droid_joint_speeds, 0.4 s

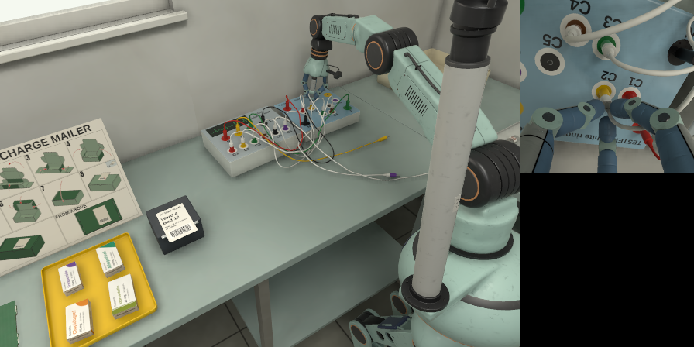R joints 10 55 40 9 76 -86, 669 -82 105, 3 12 -99, 27 96 13, 8, tips 0 -12 146, 11 6 146, -10 6 146. Torso joints 269. Base. Camera -297 667 785, 67 -35 -65, -51 -86 -6

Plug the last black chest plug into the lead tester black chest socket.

[-0.04, -0.56, 0.79, -0.30, -0.19, 0.13, 0.83, 0.000, -0.003, -0.001, 0.002, 0.000, -0.001, -0.004, 0.003, -0.002, 0.000, 0.000, 0.000, 0.000]
